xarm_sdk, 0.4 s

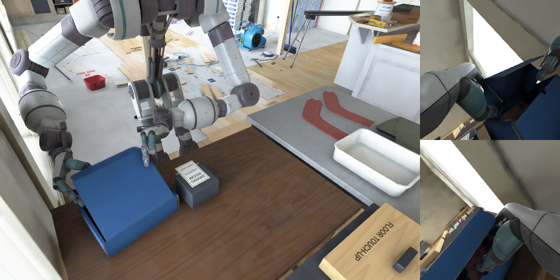R 456 -496 106, 73 61 -31, 63 -77 -3, 72, tips 21 -5 153, 21 121 155, 8 55 93. L 486 -309 133, 74 -45 -51, -39 32 -86, 24, tips 21 -28 153, 22 -91 155, 9 -54 91. Base. Camera 1116 -518 736, -63 47 -61, 58 82 3
right.set_servo_cartesian([456.1, -496.0, 106.2, -175.1, -71.9, 34.6])
right.set_gripper_position(515)
right.move_thumb(21.3, -4.8, 153.3)
right.move_index(21.3, 120.6, 154.8)
right.move_middle(8.5, 54.7, 93.1)
left.set_servo_cartesian([486.5, -308.6, 133.3, -120.4, 3.4, -123.4])
left.set_gripper_position(173)
left.move_thumb(21.1, -27.8, 152.9)
left.move_index(21.8, -90.6, 154.9)
left.move_middle(8.9, -54.2, 90.8)
base.move(0.0, 0.0, 0.0)

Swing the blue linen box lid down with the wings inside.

right.set_servo_cartesian([455.2, -502.6, 105.7, -175.3, -71.9, 34.9])
right.set_gripper_position(507)
right.move_thumb(21.4, -4.7, 153.3)
right.move_index(22.3, 119.6, 154.6)
right.move_middle(8.4, 54.7, 93.1)
left.set_servo_cartesian([488.3, -306.2, 134.5, -124.9, 3.9, -128.0])
left.set_gripper_position(160)
left.move_thumb(21.7, -27.9, 152.9)
left.move_index(22.4, -87.5, 154.4)
left.move_middle(8.9, -54.2, 90.4)
base.move(0.2, 0.0, 0.0)
